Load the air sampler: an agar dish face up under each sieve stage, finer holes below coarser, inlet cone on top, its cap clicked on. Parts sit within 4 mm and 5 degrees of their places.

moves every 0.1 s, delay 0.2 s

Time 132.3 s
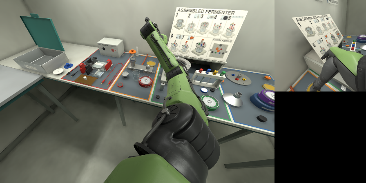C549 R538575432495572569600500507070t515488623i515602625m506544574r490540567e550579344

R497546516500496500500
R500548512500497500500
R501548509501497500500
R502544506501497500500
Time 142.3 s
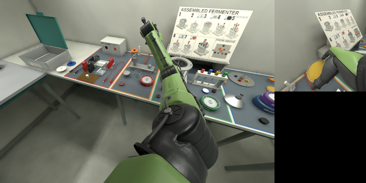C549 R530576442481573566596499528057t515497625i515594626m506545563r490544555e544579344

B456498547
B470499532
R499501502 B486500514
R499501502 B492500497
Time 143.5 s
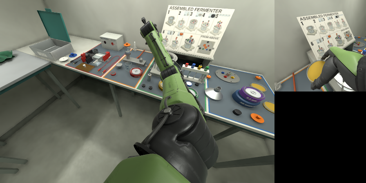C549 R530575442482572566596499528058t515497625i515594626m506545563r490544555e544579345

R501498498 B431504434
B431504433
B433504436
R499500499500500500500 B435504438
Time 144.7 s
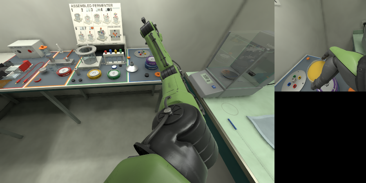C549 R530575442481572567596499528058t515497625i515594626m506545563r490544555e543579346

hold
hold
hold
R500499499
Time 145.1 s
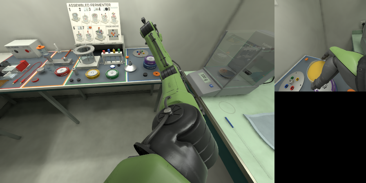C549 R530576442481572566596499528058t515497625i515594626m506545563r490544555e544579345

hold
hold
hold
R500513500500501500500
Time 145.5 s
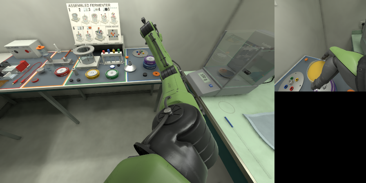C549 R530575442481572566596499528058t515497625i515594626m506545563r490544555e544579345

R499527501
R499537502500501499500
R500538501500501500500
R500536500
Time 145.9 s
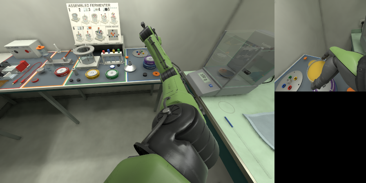C549 R529583443482572567596499527058t515497625i515594626m506545563r490544555e544581345

R500532500
R499526500
R500520499
R500515499
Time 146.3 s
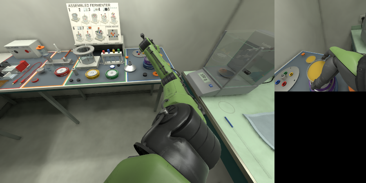C549 R529598443483572567596499526058t515497625i515594626m506545563r490544555e546587342

R500511499
R500509500500499500500
R500508500
R500506500
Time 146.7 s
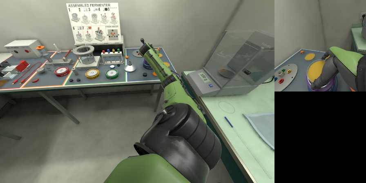C549 R529604443482572567596499527058t515497625i515594626m506545563r490544555e547589340

R499504500
hold
hold
R500501500
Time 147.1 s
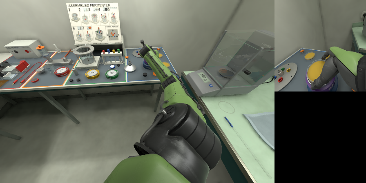C549 R529606443482572567596499527058t516497625i515594626m506545563r490544555e547590340

Rt499510501
R500501500t499508501i500492501
Rt499503500i500497500
Rt500499500i500501500
Rt500498500i500502500
Ri500503500
Rt500497499i500501500
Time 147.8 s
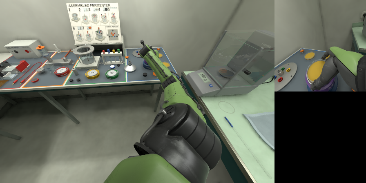C549 R529606443482572567596499527060t516495624i515595626m506545563r490544555e547590340

Rt500495499i500507499m500499505r500498504
Rt499495499i499509498m500498507r500499505
Rt499496499i499510497m500498508r500499505
Ri500504498m500500506r500499505
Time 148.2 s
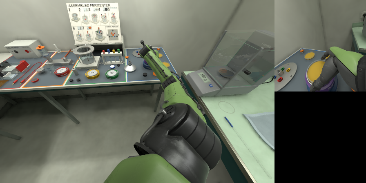C549 R530606443482572567596499527067t516490624i516600625m506544566r490542557e547590340

R499497500i500501500m500501504r500499505
R499489500r500499504
R500480500500501500500
R500476500m500500501r500499501
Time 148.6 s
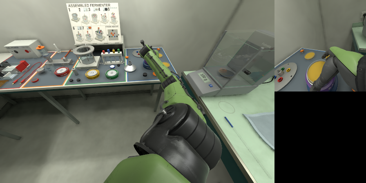C549 R529606443482572567596499527072t515488623i515606623m506543573r490541564e547590340

R500478499
R500486499
hold
hold
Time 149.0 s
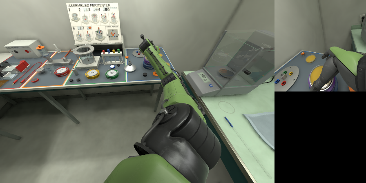C549 R529597443483572567597499526072t515488623i515606624m506544574r490540566e546587342

R500500500500500500500
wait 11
Rt500497499i501504499m500501504r500500501
Rt499490496i502511495m499508520r500499511
Rt499483491i504517490m497541539r498521539
Rt501481487i505518488m495573532r497565546
Rt502485488i504516487m496570514r497585526
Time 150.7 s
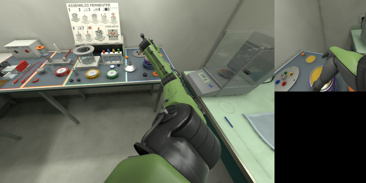C549 R529596443483572567597499526078t515484622i516609622m507545581r490539569e546587342

Rt504492492i502509490m502547495r500565502
Rt500497496m503519494
Rm503510496r501512493
R499499500t498503502i500496503m501499502r500501501
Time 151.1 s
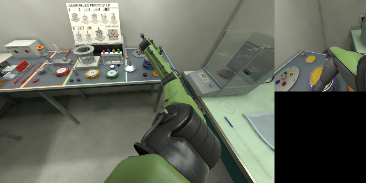C549 R529596443483572567597499526096t517465608i521628609m501621612r487618611e546587342

R494492498501497499500t499510508i500488510m500489509r500492508
R487483495501494497500t499512509
R480474492502492496500t500508507i500498501m500500499r500496503
R476468489503490496500t500507504i500497500m500499499r500498501
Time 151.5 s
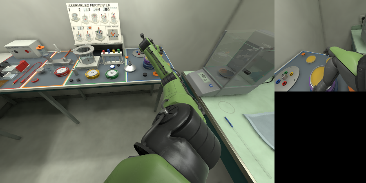C549 R528595443482572567596498528096t515467610i521625611m504625613r488625610e546587342

R475466487503490495500t500498498i500497502m500498502r500498501
R477468485503491495500t500498498i500498502m500497503
R481474487503492496500t500499500i500499502m500497503
R486481490502494497500t500503503i500501500m500499500
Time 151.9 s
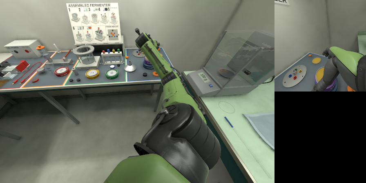C549 R519583438478571567591491540096t515477617i521618615m504620616r488618615e546586342

R492490494t500511505i500494503m500496502
Rt500500499i500498501m500499501
R499500500t500502500i500498501m500501500
Rt500496499i500502500m500501500
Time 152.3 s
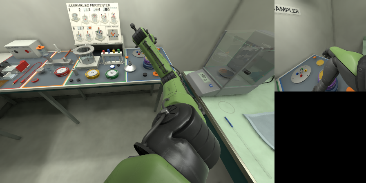C549 R513574434476570567587485547096t515479618i521617617m504617618r488617616e545585343

Rt502498500 B501500501
Rt500498499 B505500507
B514500518
B526501531
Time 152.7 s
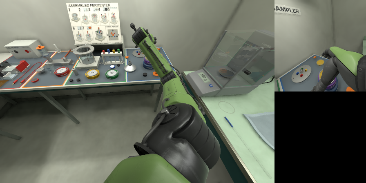C549 R513574434476570567587486547096t515478618i521617618m504617619r488617616e545585343

R495502502 B537501539
B545501546
B551501556
R499499499501500500500 B555502564
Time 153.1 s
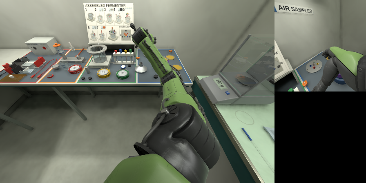C549 R513574434475570567587486547096t515478617i521617618m504617619r488617616e544585343

B557502569
B556502569
B552502566
B546501560
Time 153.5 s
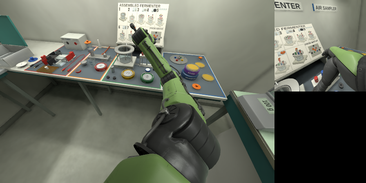C549 R513575434475570567587486547096t515478617i521617618m504617619r488617616e545585343

R501498498500500500500 B538501550
B529500538
B518499525
R503498499 B508499511
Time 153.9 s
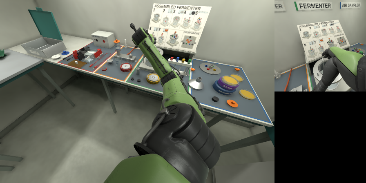C549 R513575434475570567587485547096t515478617i521617618m504617619r488617616e546585342

R504498498
hold
R500500500500500500500
hold
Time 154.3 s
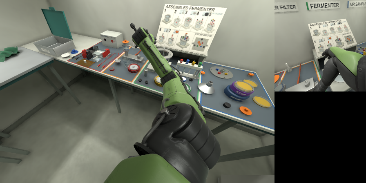C549 R513574434476570567587485547096t515478617i521616618m504616619r488617616e545585343

R499500500
hold
hold
hold
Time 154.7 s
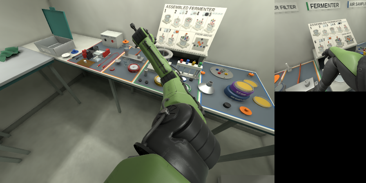C549 R513574434476570567587485547096t515478617i521616618m504616619r488617616e545585343

hold
R495500499500499500500 B500500500
R490501497500497500500
R484512495500495500500
R481525495500494500500
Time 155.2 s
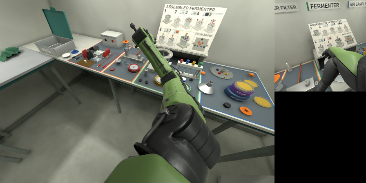C549 R513574434475570567587485547096t515478617i521616618m504616619r488617616e545585343

R480536494500493500500
R481542493500493500500
R482545492500492500500
R483545492500492500500
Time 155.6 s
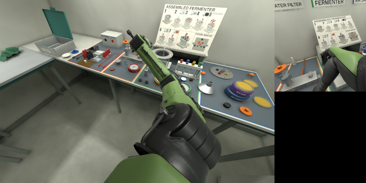C549 R505583431470570565583485554096t515478617i521616618m504616619r488617616e545590340

R486543492500492500500
R489539492500492500500
R492531494500493500500
R494522496500495501500
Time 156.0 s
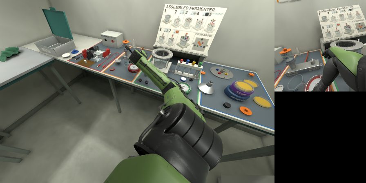C549 R498602428463570561576485563096t515478617i521616618m504616619r488617616e548598335

R497512498
R499504499500499500500
R499500500
hold
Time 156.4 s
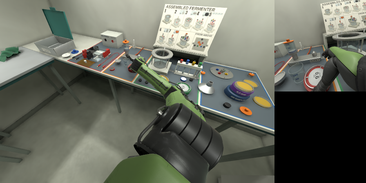C549 R496612426458570558571486569096t515478617i521616618m504616619r488617616e551601331

R499501501
R496505506500498500500
R493511512500496500500
R491515513500495500500
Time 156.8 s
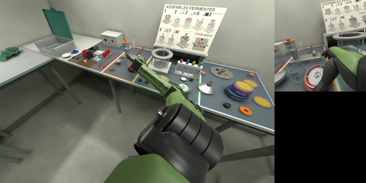C549 R496612426458570558571485569096t515478617i521616618m504616619r488617616e551602331

R492517510500495500500
R495516507500495500500
R497514504500496500500
R498510502
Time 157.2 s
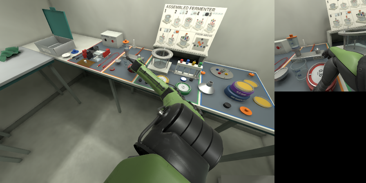C549 R492618431454570555566486574096t515478617i521616618m504616619r488617616e547604331

R499507501500498500500
hold
R500501500
hold
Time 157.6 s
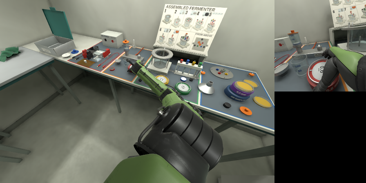C549 R491623432452570553563486577096t515478617i521616618m504616619r488617616e545605330

hold
Rt493501502m500490504r500488504
Rt494511505m500488503r499487504
Rt496513506m500488503r499487504
Rt499519504m500488502r500487503
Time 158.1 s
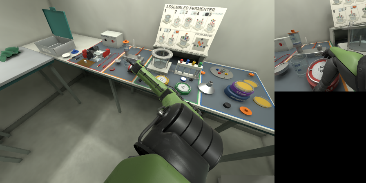C549 R491623432451570553562485577096t512480619i521616618m504611621r488611618e545605330

Rt496519503m500487501r500486502
Rt495516502m500486501
Rr501487502
Rr501489502
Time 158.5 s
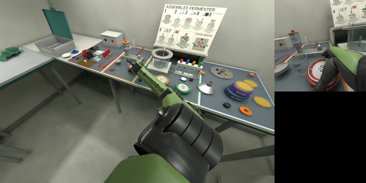C549 R491623432451570553562485577096t510487621i521616618m504606623r486603620e545605330

Rt496514503
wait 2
R499490500500502500500
R499478499500504500500
R497465498500505500500
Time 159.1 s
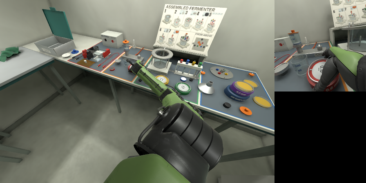C549 R491623432451570553562485577096t509487621i521616618m504605623r486602620e545605330

R494458495501504500500
R490454492501503500500
R487453489500502500500
R484455486
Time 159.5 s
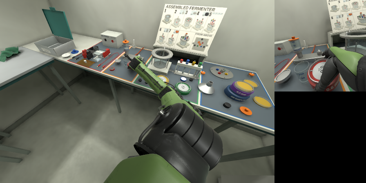C549 R490611431455570555567486573096t506486621i521616618m503606623r485603620e543603333

R482457483500499500500
R481462482501497501500
R481469482501496501500
R484477486500496500500
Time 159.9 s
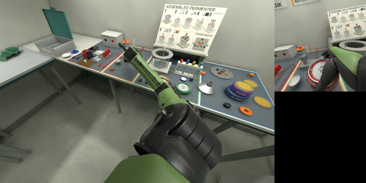C549 R484593425456570556568486572096t507486621i521616618m503606623r486603620e538599337

R487484490500497500500
R492492494500498500500
hold
hold
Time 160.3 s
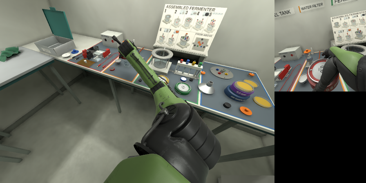C549 R478583419453570554564486575096t507486621i521616618m503606623r486603620e532598338

hold
B497500498
B487500494
B473500486
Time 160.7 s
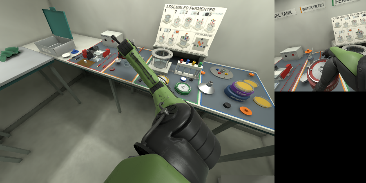C549 R477582419452570554564485576096t507486621i521616618m503606623r486603620e531598338

B459501479
B448501473
R503497497 B441502471
B438502469
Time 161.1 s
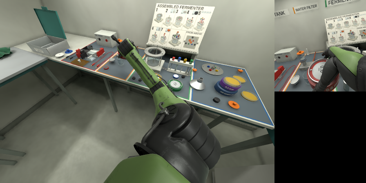C549 R477582419453570554564485576096t507486621i521616618m503606623r486603620e528598340

B439502470
B442501473
R499499500 B449501476
B460501480
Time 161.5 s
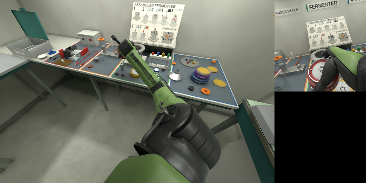C549 R477582419452570554564485575096t507486621i521616618m503606623r486603620e528598340

B474501487
R497501501 B489500495
B498500494
B501500483
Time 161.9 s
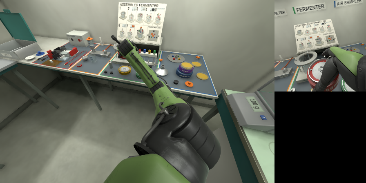C549 R477582419452569554564485575096t507486621i521616618m503606623r486603620e529598339

B501500468
R504498499 B500500454
B500500443
R501500500 B500500434
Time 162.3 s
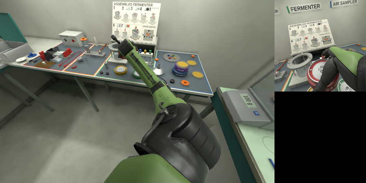C549 R477582419452570554564485575096t507486621i521616618m503606623r486603620e529598338

B500500428
B500500424
R501498499500500500500 B500500423
B500500424
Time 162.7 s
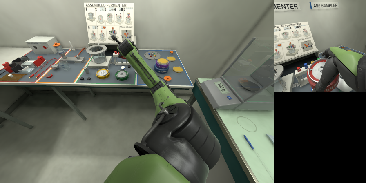C549 R477582419453570554564485575096t507486621i521616618m503606623r486603620e529598338

R500499499 B500500428
B500500435
R500499499 B500500445
B500500456
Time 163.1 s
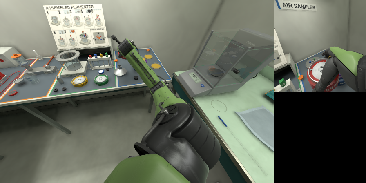C549 R477582419453570554564485575096t507486621i521616618m503606623r486603620e529598339

R499499499 B500500469
B500500482
R499499499
R498499499
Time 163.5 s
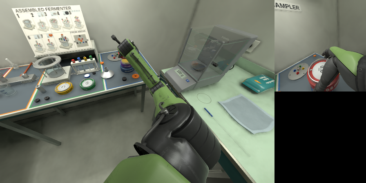C549 R477582419453570554564485575096t507486621i521616618m503606623r486603620e530598338

hold
hold
hold
R499497509500500500500
